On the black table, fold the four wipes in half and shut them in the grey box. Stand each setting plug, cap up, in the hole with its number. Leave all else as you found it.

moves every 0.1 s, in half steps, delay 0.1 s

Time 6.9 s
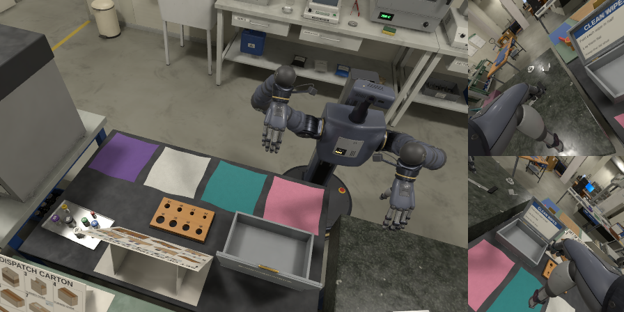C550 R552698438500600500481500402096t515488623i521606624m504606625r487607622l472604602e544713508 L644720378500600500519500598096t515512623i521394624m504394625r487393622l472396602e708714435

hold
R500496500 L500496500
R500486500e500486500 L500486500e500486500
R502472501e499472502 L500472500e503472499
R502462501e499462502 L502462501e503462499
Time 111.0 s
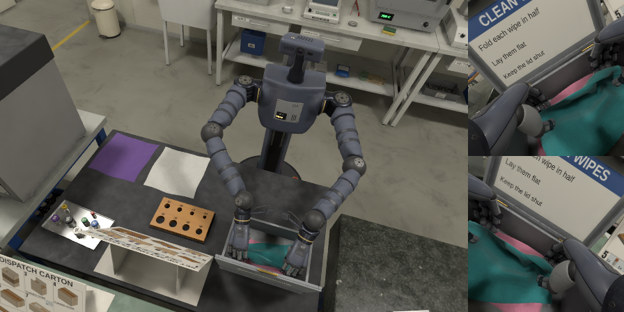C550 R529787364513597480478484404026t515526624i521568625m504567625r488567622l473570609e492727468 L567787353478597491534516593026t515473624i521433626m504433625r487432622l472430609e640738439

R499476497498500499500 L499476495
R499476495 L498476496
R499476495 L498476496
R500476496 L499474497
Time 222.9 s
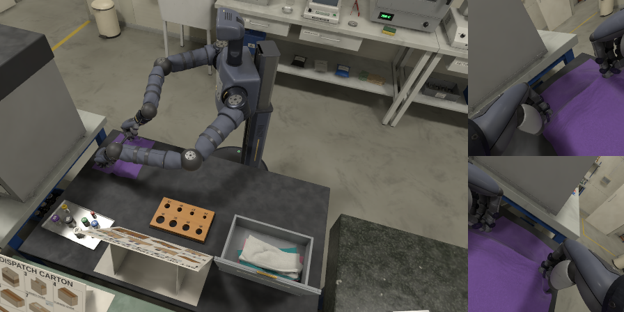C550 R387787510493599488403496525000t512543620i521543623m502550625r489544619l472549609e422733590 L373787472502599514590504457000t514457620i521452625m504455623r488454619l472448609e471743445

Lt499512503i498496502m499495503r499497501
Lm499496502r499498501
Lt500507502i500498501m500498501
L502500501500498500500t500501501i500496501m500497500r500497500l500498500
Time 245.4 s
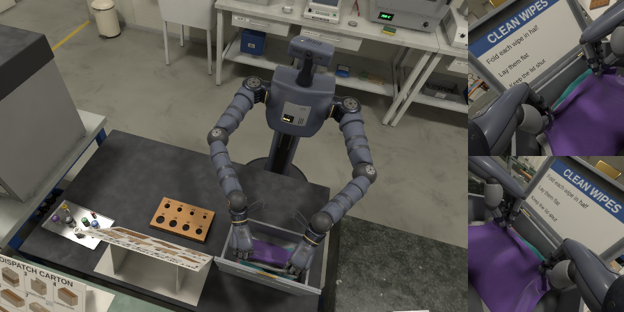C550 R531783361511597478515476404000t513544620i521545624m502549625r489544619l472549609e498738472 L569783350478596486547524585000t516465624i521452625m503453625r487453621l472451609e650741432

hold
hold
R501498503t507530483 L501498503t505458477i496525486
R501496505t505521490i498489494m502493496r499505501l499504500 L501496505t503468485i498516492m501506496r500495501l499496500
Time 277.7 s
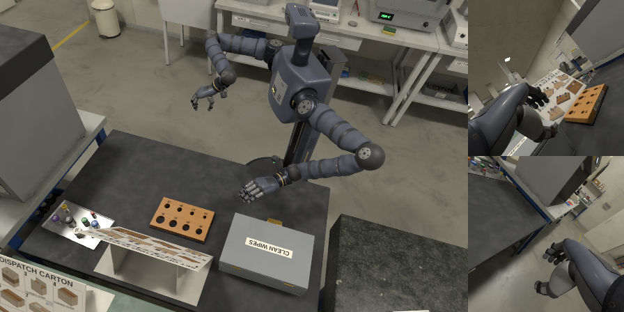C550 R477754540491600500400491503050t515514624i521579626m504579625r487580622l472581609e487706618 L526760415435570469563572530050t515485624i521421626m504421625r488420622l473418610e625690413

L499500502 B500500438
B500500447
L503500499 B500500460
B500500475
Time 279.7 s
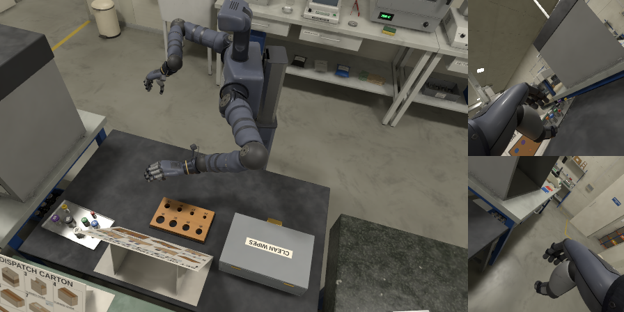C550 R410754566491600502404491525050t515514624i521579626m504579625r487580622l472581609e437706640 L429760434430569484568572515050t515485624i521421626m504421625r488420622l473418610e525690409

B558500501
B552500501
B545500501
B537500501
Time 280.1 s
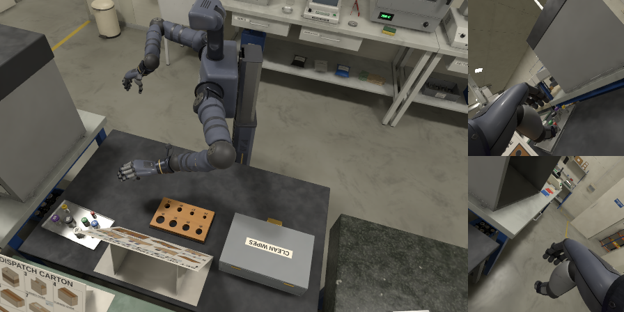C550 R384754566491600502404491525050t515514624i521579626m504579625r487580622l472581609e411706640 L403760434430570484568572515050t515485624i521421626m504421625r488420622l473418610e500690409

B529500501
R504498500500500500500 B520500500
B511500500
B504500501
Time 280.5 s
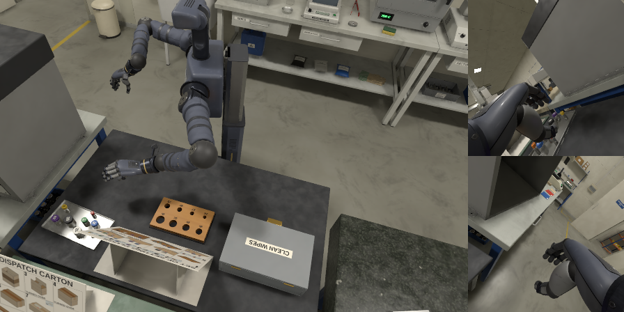C550 R370754565492600502403491525050t515514624i521579626m504579625r487580622l472581609e397706639 L390760433430570484568572516050t515485624i521421626m504421625r488420622l473418610e487690409

B500500506
B499500514
B500500523
R499500497 L501500498 B500500531
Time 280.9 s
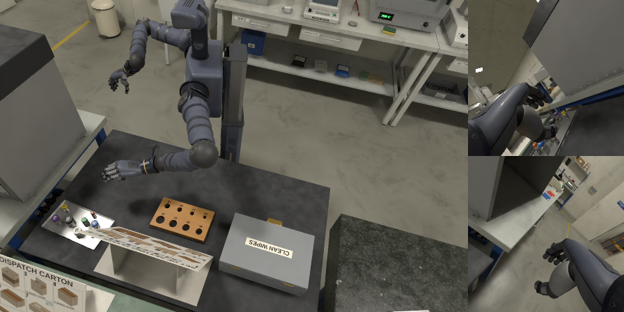C550 R369754563491600502403491523050t515514624i521579626m504579625r487580622l472581609e394706637 L392760432430569483567572517050t515485624i521421626m504421625r488420622l473418610e489690409

B500500538
B500500545
L503500499 B500500551
R501500498 B500500557
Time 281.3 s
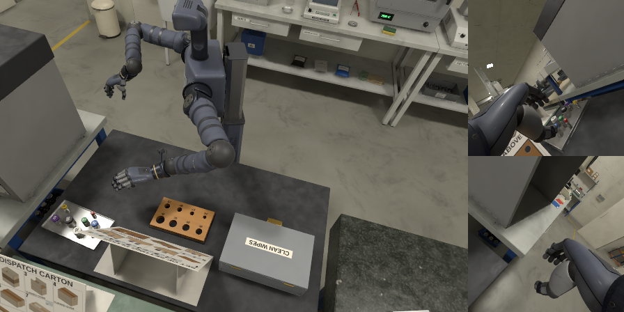C550 R368754550491600501401491512050t515514624i521579626m504579625r487580622l472581609e384706626 L405760421433569475565572524050t515485624i521421626m504421625r488420622l473418610e504689410

B500500563
B500500568
L503500499 B500500572
R500500500500498500500 B500500575
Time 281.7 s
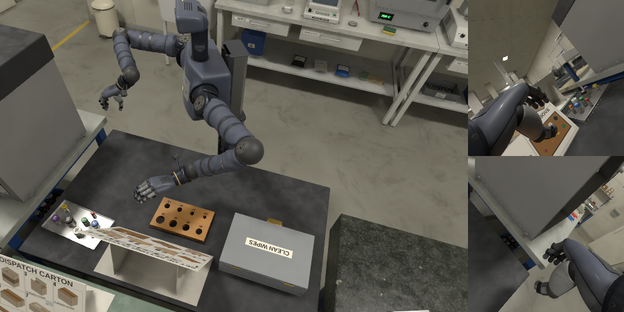C550 R369754527491600499401491493050t515514624i521579626m504579625r487580622l472581609e371706605 L430760408439569463559572536050t515485624i521421626m504421625r488420622l473418610e529689415

B500500578
B500500580
B500500582
B500500582
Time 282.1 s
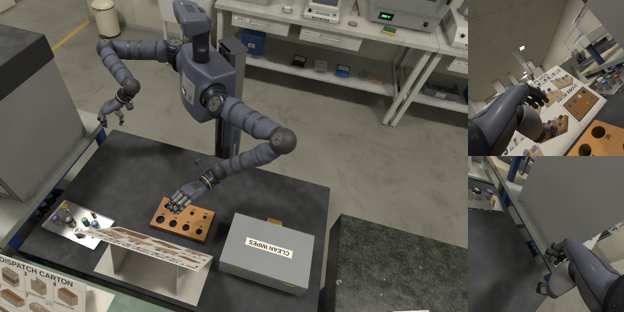C550 R377754499492600497405491469050t515514624i521579626m504579625r487580622l472581609e360706576 L464760398449569449549572549050t515485624i521421626m504421625r488420622l473418610e559689429

R502498501 B500500582
B500500581
B500500579
B500500576
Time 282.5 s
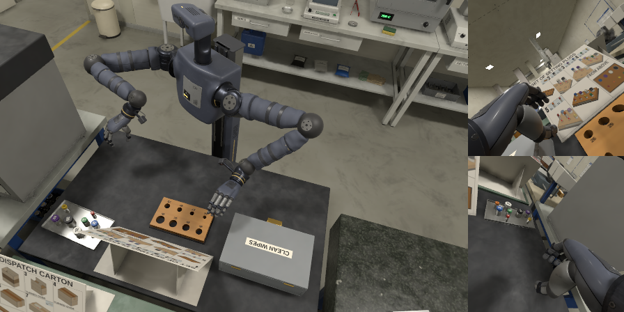C550 R392754473493600495416491446050t515514624i521579626m504579625r487580622l472581609e356706543 L502760397463569438535572560050t515485624i521421626m504421625r488420622l473418610e585689451

B500500573
B500500569
B500500563
B500500558
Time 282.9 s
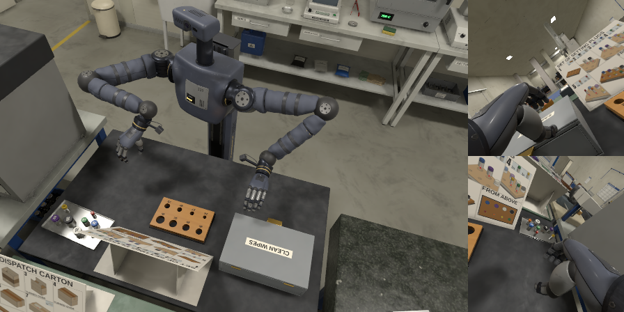C550 R410754453494600494431491429050t515514624i521579626m504579625r487580622l472581609e360706514 L535760404478569431521572566050t515485624i521421626m504421625r488420622l473418610e604689475

B500500552
L498498499 B500500546
B500500538
R497500501 L497500501 B500500531
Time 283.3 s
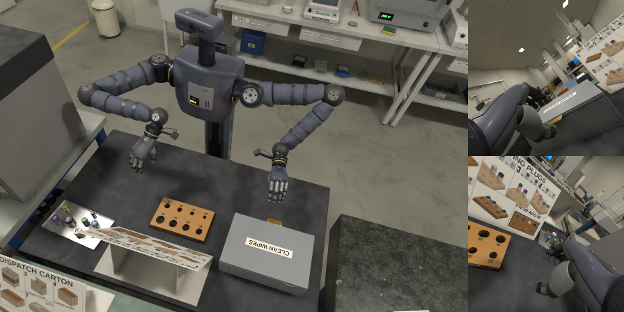C550 R426754442495600493443491418050t515514624i521579626m504579625r487580622l472581609e367706493 L557760413489569429510572569050t515485624i521421626m504421625r488420622l473418610e614689495

L497500501 B500500524
B500500516
R497500501500502500500 L498500499 B500500508
hold
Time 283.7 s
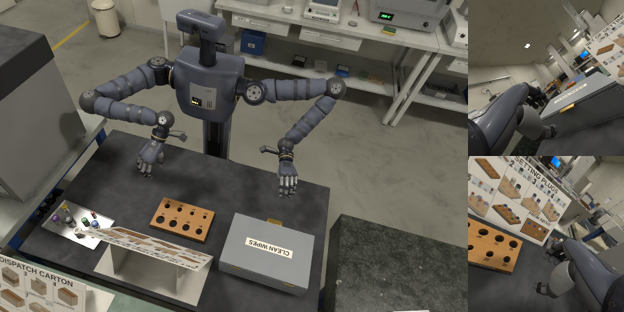C550 R434754438496600493450491414050t515514624i521579626m504579625r487580622l472581609e371706484 L566760419495569428504572569050t515485624i521421626m504421625r488420622l473418610e617689505

hold
hold
Rt500499500i500502500
Rt500493501i501509501m500505501r500493498l501498500
Rt500483501i502518501m501514501r501473485l503483497
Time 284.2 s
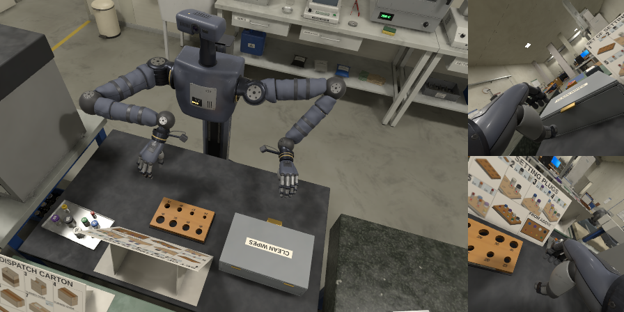C550 R434754437495600493449491414050t515514624i521580626m504579625r487580622l472581609e371706484 L567760419495569428504572569050t515485624i521421626m504421625r488420622l473418610e618690505

Rt501478499i502519499m502522500r502463465l506461481
Rt501481498i502516498m502521499r502471453l505462463
Ri501509498r501488462l502478459
Rl501496472
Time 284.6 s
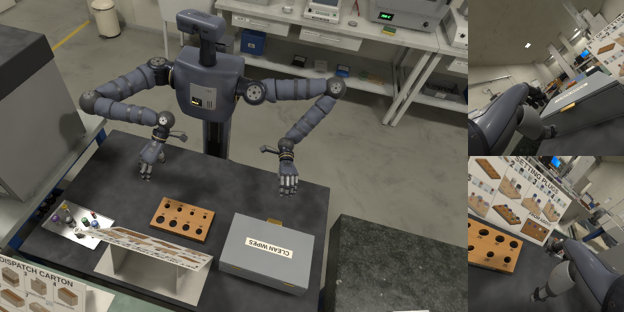C550 R434754437495600493449491414093t515493624i523601625m506601626r489542587l477543589e371706484 L567760419495569428504572569050t515485624i521421626m504421625r488420622l473418610e618690505

Rr501500494l501501487
Rt500501500i500499500m500499499r501500498
R490500497t500501500m500499500
R476500493t500502501i500498501m500498500r500500499l501500499
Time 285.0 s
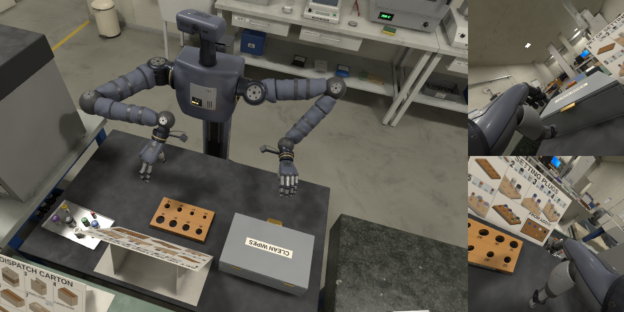C550 R434754437495600493449491414096t515488623i524605625m506606625r490540567l478539561e371706484 L567760419495569428504572569050t515485624i521421626m504421625r488420622l473418610e617690505

R459500487503502499500
R446500482504502498500t500503501i500498501
R436502479502502497500t500506501i500497500m500499500
R429504475502502497500t500514503i500494502m500495501r500501498l500500498
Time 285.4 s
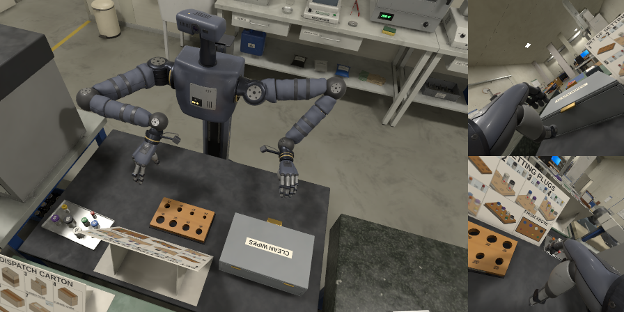C550 R426754435496600494448493415096t515491624i524603625m506604625r490540566l479539560e366706489 L567760419495569428504572569050t515485624i521421626m504421625r488420622l473418610e618690505

R426506473504502498500t499503500i500496500m500495500r500501500l500500499
R424506472504502498500i500499500m501500500l500500501
R424508472503502499500t500509501i500495501m500496500r500500499l500500499
R423510469503502499500t500501499i500505498m500496500r500499500l500500501
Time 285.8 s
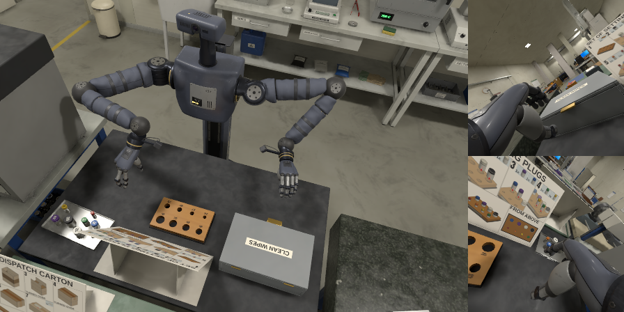C550 R410755429498600497447497415085t515498625i523596627m506600626r490541566l479539559e358706499 L567760419495569428504572569050t515485624i521421626m504421625r488420622l473418610e618690505

R426510468t500501500i500499498
R426510468501502498500t500498499m500496500l500500501
R428512469501502498500t500502499i500497498m500496500
R429514468501502498500i500500499m500495500
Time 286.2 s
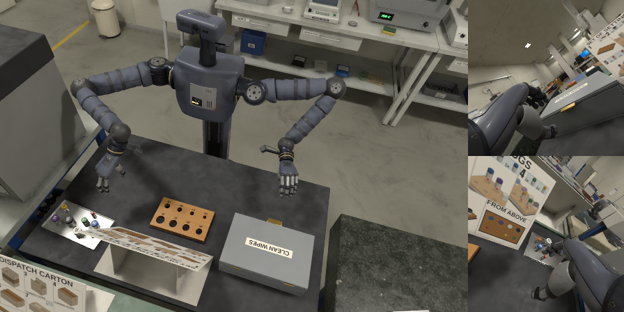C550 R394757422499600499446499416079t515500625i523593627m506595626r490540566l479539560e355707506 L567760419495569428504572569050t515485624i521421626m504421625r488420622l473418610e618690505

R430514466500502500500t500503500i500497500m500495500
R430514466500502500500t500505500i500496500m500495500
R431516467t500505500m500495500
R432516465t500504500i500497500m500495500
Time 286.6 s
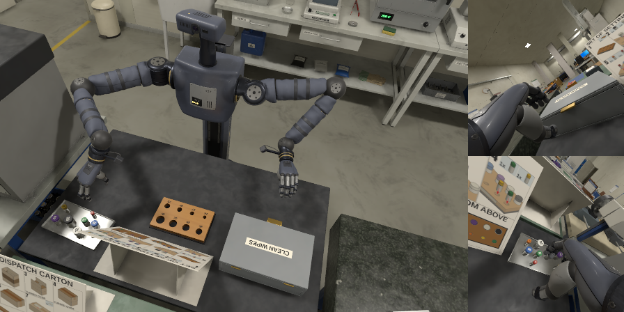C550 R378760415500600500445500417070t515504624i523590626m506589626r490540566l479539560e354709508 L567760419495569428504572569050t515485624i521421626m504421625r488420622l473418610e618690505

R435520464499502502500t500504500i500496500m500496500
R436526463t500504500m500496500
R437530461t500504500i500496500m500497500
R439532462498502499500t500503500i500496500m500497500
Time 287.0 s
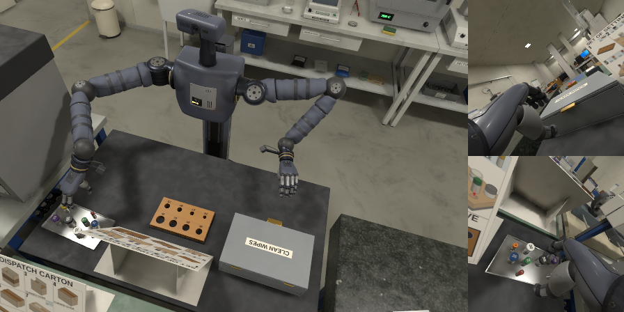C550 R363765407500600500444500417060t515510624i523585626m506584626r490540566l479539560e355711505 L567760419495569428504572569050t515485624i521421626m504421625r488420622l473418610e618690505

R444532465t500503500i500496500m500497500
R450530466t500504500i500499500m500497499
R459524471499502502500t501517498i500493499m500491498r500501498l500500498
R468520479t500506499i500496499m500496499r500501500l500500499 L502500501
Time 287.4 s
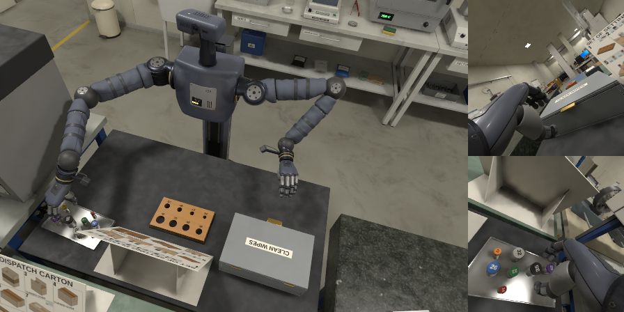C550 R351772398501600500444501417052t515514624i523581626m506580625r490540566l479539560e359714499 L567760419495569428504572569050t515485624i521421626m504421625r488420622l473418610e618690505

R482514487t501518496i500489498m500491498r500501498l500501498
Rt499491501i501502500m500504501r500500501l500500501
hold
R499498502
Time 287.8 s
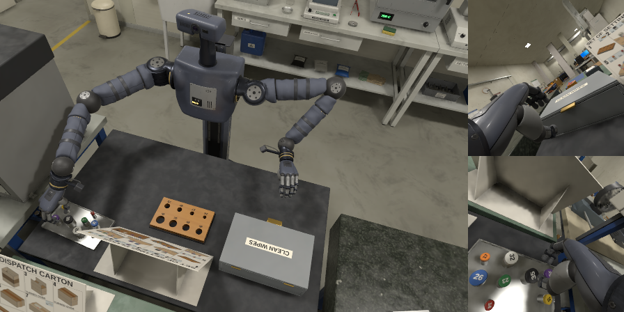C550 R346775395500600500443500418030t516527622i523573624m506572624r490541565l478539558e362716496 L567760419495569428504572569050t515485624i521421626m504421625r488420622l473418610e617689505

Ri500502501
hold
R500502500
R504510505
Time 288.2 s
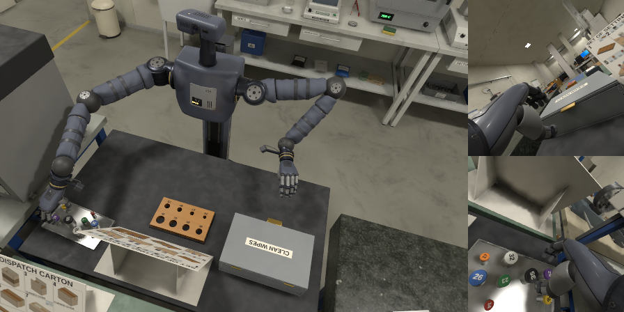C550 R346775395500600500443500418049t515515624i524579626m506578625r490540566l478539559e361716496 L567760419495569428504572569050t515485624i521421626m504421625r488420622l473418610e617689505

R508520507t500501500i500499500
R507528508
R506532506m500499500
R502532504
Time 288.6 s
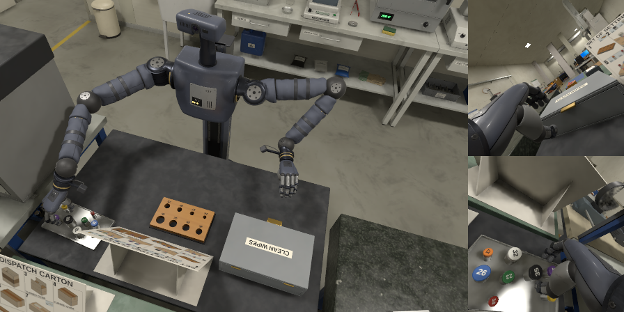C550 R347780397500600500443500418048t515515624i524578626m506578625r490540566l478539559e361717497 L567760419495569428504572569050t515485624i521421626m504421625r488420622l473418610e617689505

R502530501t500501500i500499500
R500530500
R500524500
R500514500
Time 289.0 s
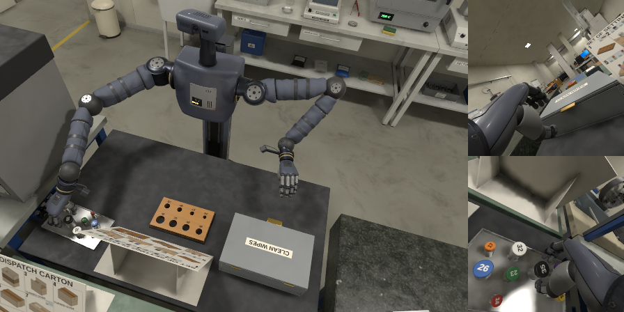C550 R348786397500600500443500418047t515516624i524578626m506578625r490540566l478539559e362720496 L567760419495569428504572569050t515485624i521421626m504421625r488420622l473418610e617689505

hold
hold
Ri500498500
Rt500505500i500494500m500495500
Ri500494500
